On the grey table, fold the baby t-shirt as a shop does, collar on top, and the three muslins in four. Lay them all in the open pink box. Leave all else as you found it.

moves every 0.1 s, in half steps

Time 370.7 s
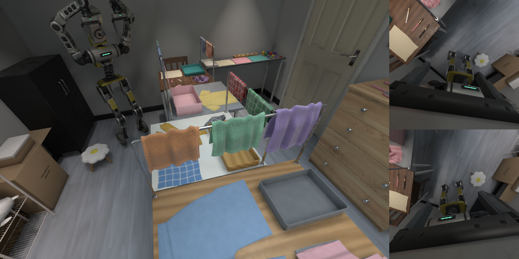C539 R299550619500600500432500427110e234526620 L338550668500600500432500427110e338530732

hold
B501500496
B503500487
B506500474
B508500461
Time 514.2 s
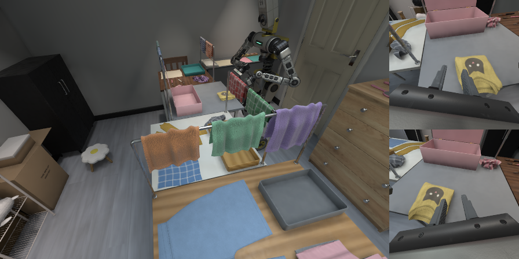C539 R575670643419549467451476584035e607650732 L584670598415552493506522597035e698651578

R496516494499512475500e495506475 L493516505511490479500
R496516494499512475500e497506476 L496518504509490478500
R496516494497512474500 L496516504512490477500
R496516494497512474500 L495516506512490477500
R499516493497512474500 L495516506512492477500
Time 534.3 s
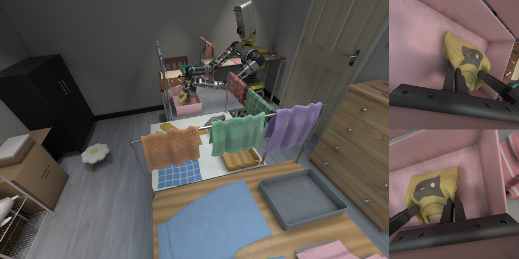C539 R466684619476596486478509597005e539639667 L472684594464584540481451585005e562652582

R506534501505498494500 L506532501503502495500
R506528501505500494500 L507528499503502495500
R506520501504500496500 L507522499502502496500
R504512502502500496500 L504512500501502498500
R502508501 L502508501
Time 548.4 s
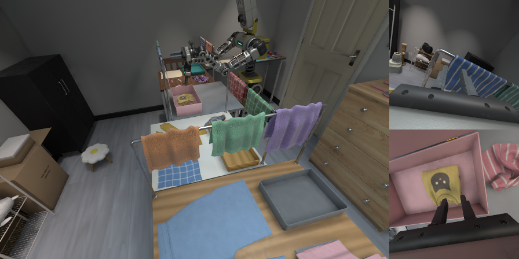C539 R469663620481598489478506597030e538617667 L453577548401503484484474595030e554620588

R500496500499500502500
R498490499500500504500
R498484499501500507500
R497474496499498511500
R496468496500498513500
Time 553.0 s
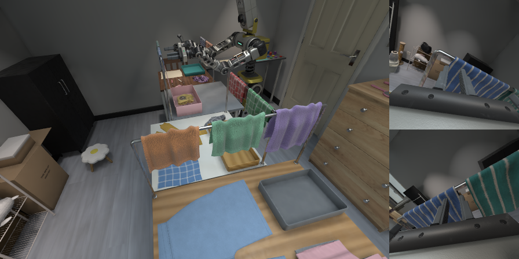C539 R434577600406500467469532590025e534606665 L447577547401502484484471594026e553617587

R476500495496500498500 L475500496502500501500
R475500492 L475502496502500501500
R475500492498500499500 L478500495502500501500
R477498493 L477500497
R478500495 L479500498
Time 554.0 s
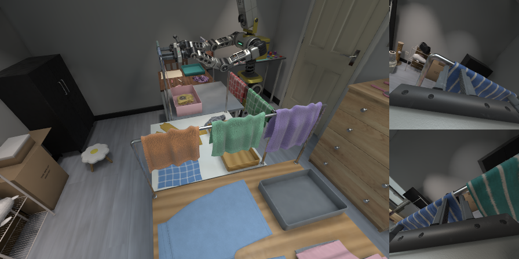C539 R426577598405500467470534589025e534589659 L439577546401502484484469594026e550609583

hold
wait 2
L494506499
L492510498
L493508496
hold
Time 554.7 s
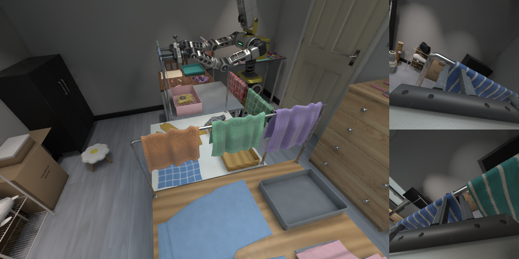C539 R426577598405501468470534589026e534589659 L438577545401502484484469594026e550609582

L495504497
hold
hold
R493500496499498502497 L494504499500500500497
R494500495 L495504502500500500496
R495498493502496501500 L495504502501500498497
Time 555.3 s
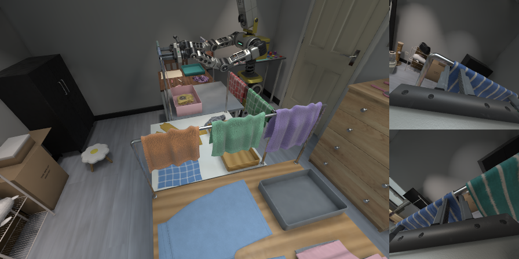C539 R426577598405500468470535589024e534589659 L438577546401501484484470594022e550609583

R496498489 L492502503
R497496487500494500500 L492502503500500500497
R498496486 L494504504
R500494482 L492504503501500498497
R501494480501494503500 L493502501
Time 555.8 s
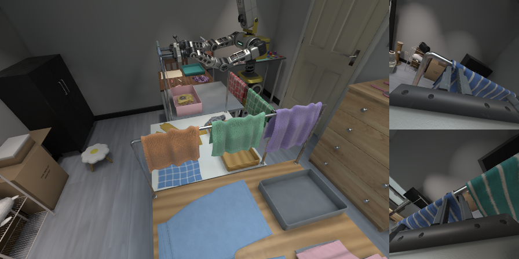C539 R426577598406501467470535589024e534589659 L438577548401502484484470594014e550609584

R501494480 L493504501500500500497
R500494482 L494504499
L495504497501500498497
hold
L494504495500500500497
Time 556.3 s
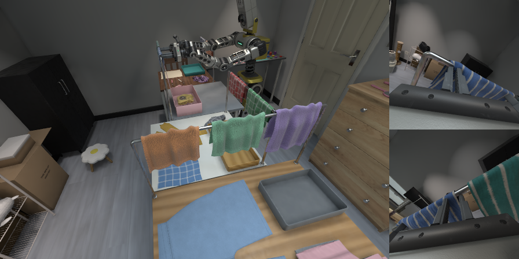C539 R426577598406501467469535589024e534589659 L438576548401502484484470594007e550609584

hold
hold
hold
hold
hold
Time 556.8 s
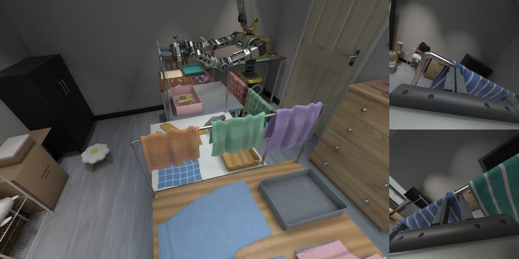C539 R426577597406501467469535589024e534588659 L438576548401502484484470594002e550609584

hold
hold
hold
hold
hold
hold
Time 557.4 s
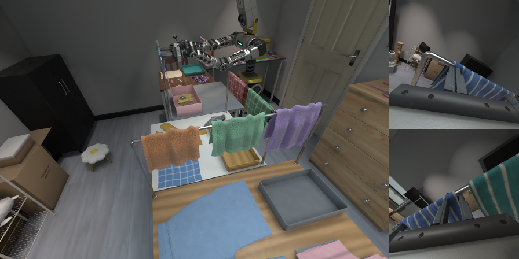C539 R426577597406501467469535589024e534588659 L438576548401502484484470594002e550609584

R500494487501494503494 L494504495502500501497
hold
R500494487501494503494
L494504495501498498504
R499496488502496501495
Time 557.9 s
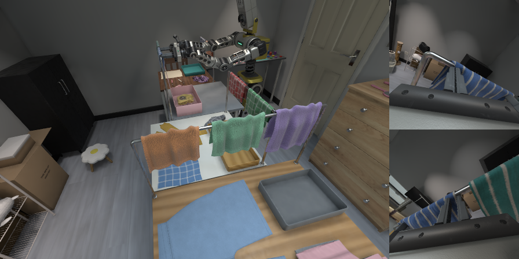C539 R427577597406500466468534588014e534590659 L438577548401502484484469594002e550609584

hold
R496500494500498500497
hold
R498498490501496503497
hold
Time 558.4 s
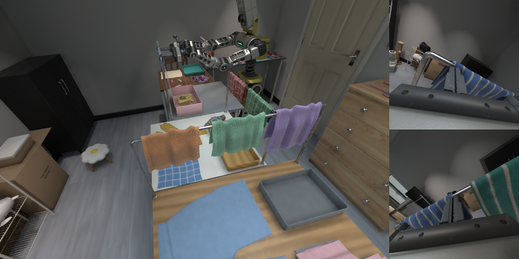C539 R427576597406500465467534588001e534589659 L438577548401502483484469594002e550609584

hold
R496504498500500500504 L496504498
hold
hold
hold
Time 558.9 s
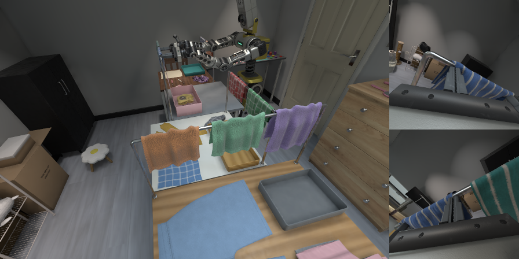C539 R427576597406500465467534588001e534590659 L438577548401502483484469594002e550609585

hold
hold
hold
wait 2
R496502498501500498500 L496502498
R500500500503500499500 L501500498498500499500
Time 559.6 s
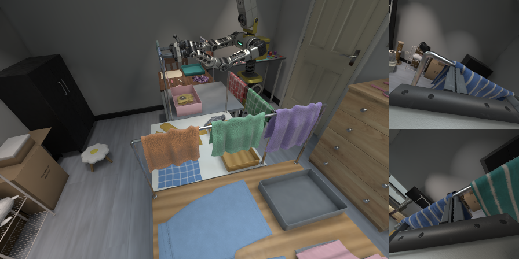C539 R427576597406500465468534588001e534590659 L438577548401502483484469594002e550609585

R504498500504500500500 L504498500496500498500
R509494505507500499500 L510494503493500496500
R515490505512500499500 L516488504492500494500
R518490505512502499500 L519488503492500494500
R518490505511502501500 L517490502493500496500
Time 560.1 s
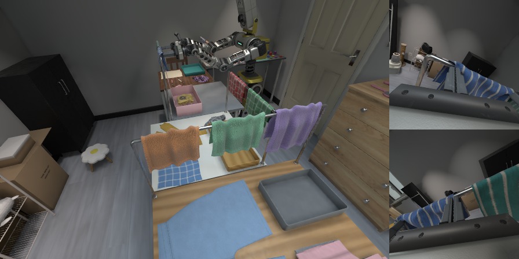C539 R430574597406503466468526591001e533595661 L441574549402505483482476596002e550610585

R517490506511500501500 L517490502493498496500
R515490505512500499500 L516488504491498495500
R513492505509500500500 L512490504493500496500
R511494501504500500500 L509494500495500497500
R504498500503500499500
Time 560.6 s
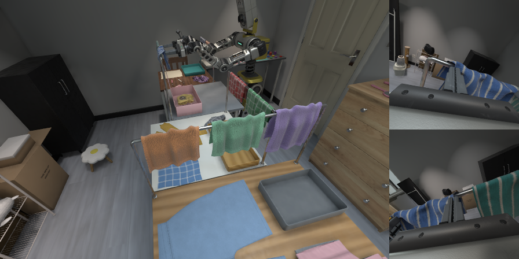C539 R434572599406506466468519593001e533598663 L445572549402507482481483597002e550611586

hold
hold
hold
hold
L502498501
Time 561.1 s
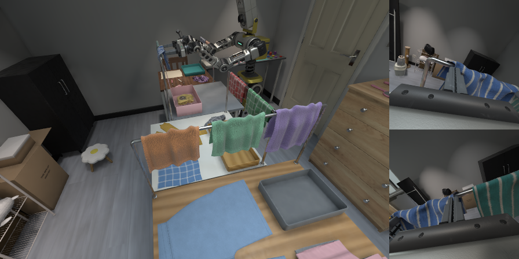C539 R434572599406506466468519593001e533598663 L445572549402507482481483597002e550611586

L504496502
L504496502
hold
hold
hold
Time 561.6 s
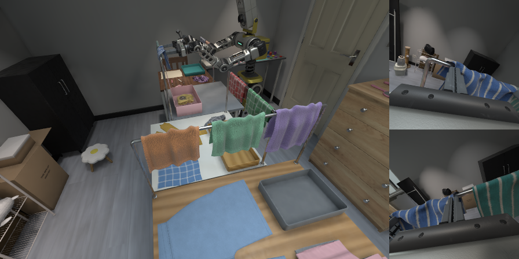C539 R434572599406506466468519593001e533598663 L445572549402507482481483597002e550611586

hold
hold
hold
hold
R502498501502502501500 L502498501
R504496502 L504496500498500499500
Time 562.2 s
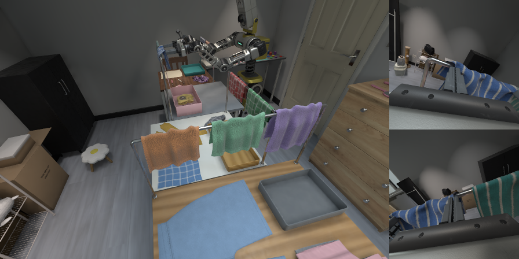C539 R434572599406506467469519593001e533598663 L445571549402507482481483597002e550611586

R506494501504502500500 L506494501496500498500
R508492502507504499500 L509490500495500497500
R513486505507506499500 L512486499493500496500
R518484505510506498500 L515484501491500495500
R520482505513506497500e496488504 L519482503489500495500
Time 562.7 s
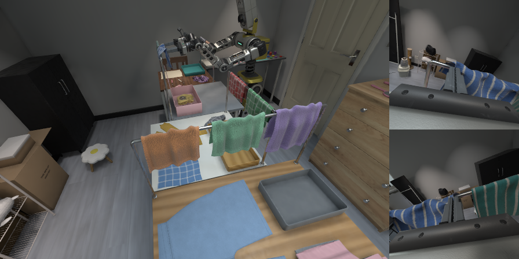C539 R437569599405509471472513595001e533597662 L448569550402509482481489597002e550611586

R521480508513508497500e494484508 L521480502490500493500
R524482510513508496500e496488507 L525480504491500491500
R529484510514508494500 L527482505491500491500
R533486514513506493500 L531488505494500490500
R537492514509504491500 L537492507496500489500
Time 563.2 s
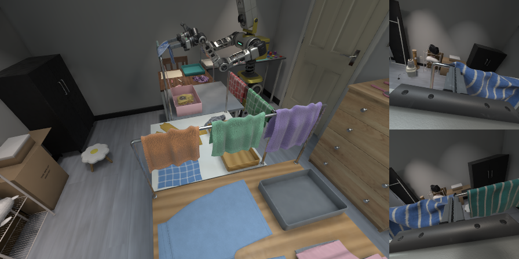C539 R445564602404516479479502598001e532595664 L456564551403515481480498598002e550610585

R539500520506502488500 L540498514498500486500
R542504523505502485500 L543504517501500485500
R545508527504502484500 L545508523504500484500
R545512527503500481500 L544512524505500482500
R538514526503500481500 L538512526503500481500e500500504
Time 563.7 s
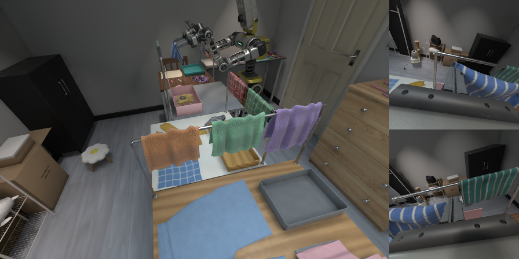C539 R457565609407530481480500598001e532599666 L468565556406530481480500598002e550610588

R531514527504500484500 L534514526503500481500e502502492
R525518526504500484500 L527518522504500484500e501502494
R520522523504500484500 L519522521503502486500
R516526522503500486500 L516528522503500486500
R514532521502500487500 L514532521503500486500
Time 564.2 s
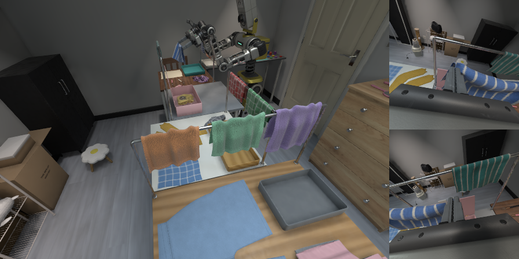C539 R463571616412544482480500598001e531602668 L475570563412544482480500598002e550611588

R512538522502502487500 L512538522503500486500
R509542522503502486500 L509542522502500487500
R509544522505500487500 L509544522502500487500
R510546521504500488500 L510548521502500487500e511524501
R510550521502500487500 L510550521504500488500e512526490
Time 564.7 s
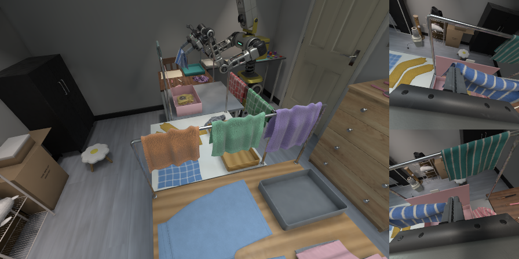C539 R466583622418555484480500598001e532609671 L478582569418555483480500598002e552617591

R510552521502500487500 L508552520504500488500e513526496
R507550522504500488500 L507552522502500487500
R510550521504500488500 L509550522502500487500
R511550519501500489500 L510548521501500489500
R511548519501500489500 L513548518503500490500
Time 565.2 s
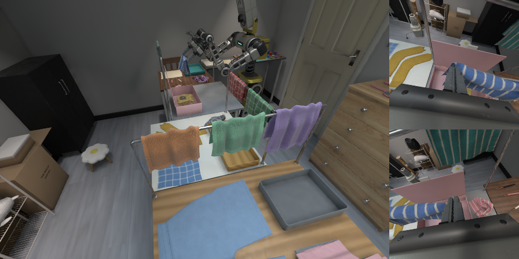C539 R469597627425564485480500598001e534617675 L480596574425564484480500598002e556624592

R512546520503500490500 L515546519503500490500
R515544519503500490500 L514542521503502490500e514522498
R517542520503500490500 L515542519501500489500e515524488
R517542520503500490500 L516544517501500489500e516524495
R518542518503502490500 L516542517503500490500
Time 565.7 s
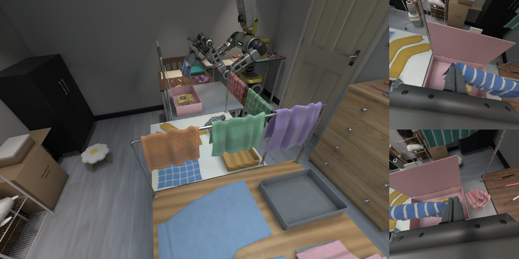C539 R473609633431571486480500598001e537625679 L484609580431571486480500598002e561630592

R518542518502502492500 L517542520502500492500
R518542518502500492500e512526522 L520542519502500492500
R520542519503500490500 L520542517502500492500
R520542517501500489500 L520542517502500492500
R520542517500500491500 L520542517502500492500
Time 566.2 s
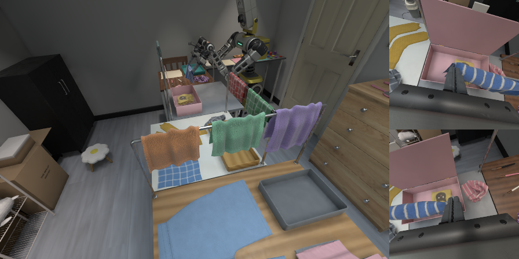C539 R478621638438577488480500598001e541632683 L489620585437576487480500598002e566637595

R522540518502500492500 L520540517500500491500
R523540516502500492500 L522540518500500491500
R523538516502500492500 L523538516502500492500
R523538516502500492500 L524538514502500492500
R526536515502500492500 L527536514502500492500
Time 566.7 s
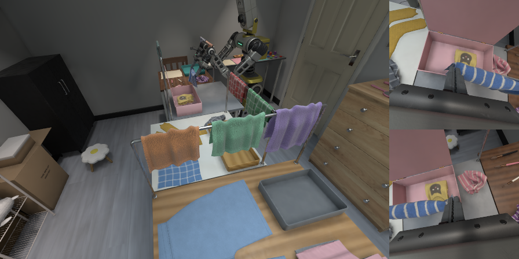C539 R485632643443582489480500598001e547639688 L496631589443581488480500598002e573643598

R529534514502500492500 L529536514503500490500
R529534513502500492500 L529534514503500490500
R529532513502500492500 L529530513502500492500
R528528512502500492500 L528528512501500494500
R526524511501500494500 L526526511501500494500e522514491
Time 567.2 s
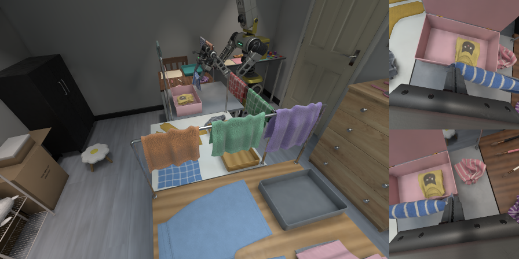C539 R493641646450586490480500598001e553645691 L504640593449585490480500598002e580647601

R524522510501500494500 L524522510501500494500e518512482
R521518508503500495500 L521518506501500494500e515512483
R519516507502500496500 L520516505e513510487
R517514506502500496500 L517514506500500496500e511508488
R513510505 L513510505e509506487
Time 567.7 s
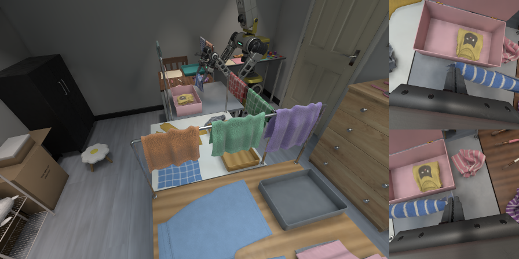C539 R498646649454588491480499598001e557648693 L509645595453588490480500598002e584650597

R510506503499500497500 L510508503501500498500e507504486
R508506502 L506506501
R504504502 L504502502
hold
L500500500
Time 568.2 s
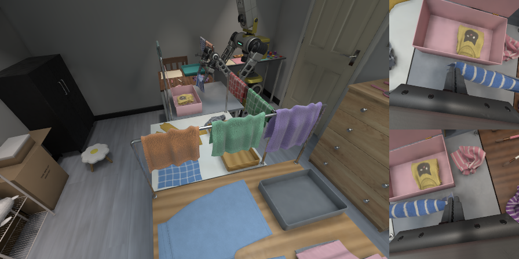C539 R500647649455589491480500598001e558648694 L511647596454588491480500598002e585651595

R500500500
hold
hold
hold
hold
Le497500487
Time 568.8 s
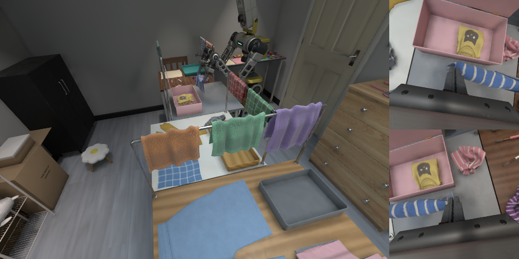C539 R500647649455589491480500598001e558648694 L511647596454588491480500598002e585651595

Le493498461
Le490496441
Le489492438
Le489488438
Le490486441
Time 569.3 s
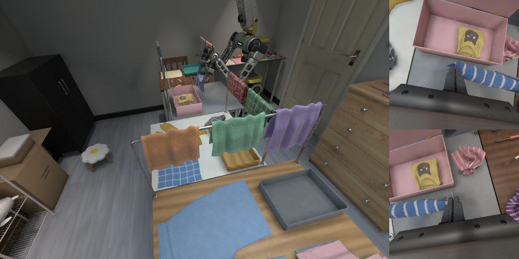C539 R500647649455589491480500598001e558649694 L511647596454588490480500598002e583649580

R500502500 L500504500
R498506499 L498506499
R497514501 L497514501
R496520500 L496520500
R496528500 L495526497
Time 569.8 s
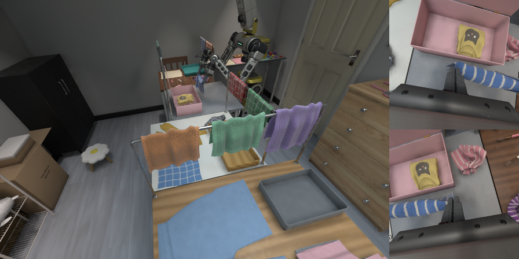C539 R499650649455589491480500598001e559649695 L510650596454588491480500598002e584649576

R496534500 L496532498
R497538501 L498538499
R498540499 L498542499
R500542500 L500542500e522508488
R504542502 L502540501e523508489
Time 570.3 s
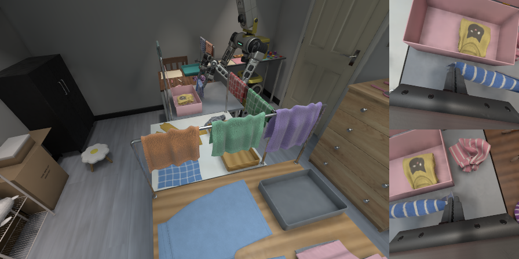C539 R499661649455589491480500598001e564652698 L510661596454588491480500598002e589652575

R512540504 L511540501
R521538504501500503500 L521538504499502502500
R527534505500500504500 L527536505498500504500
R529532506500500504500 L529532506500500504500
R530530506499500506500 L530530506499500506500
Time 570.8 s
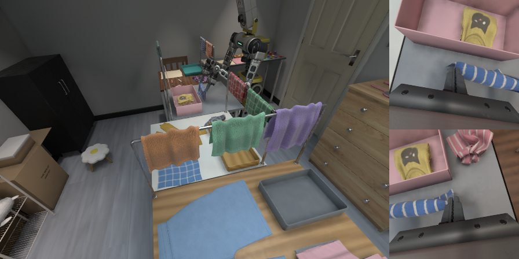C539 R505671651452587491480499598001e573656703 L516671597451587491480500598002e599655573

R533530506497500505500 L532528507499500506500
R535528506497500505500 L535528506499500506500
R535528506499500506500 L535528506499500506500
R534528508499502506500 L533528506499500506500
R532528507499500506500 L533528506497500505500
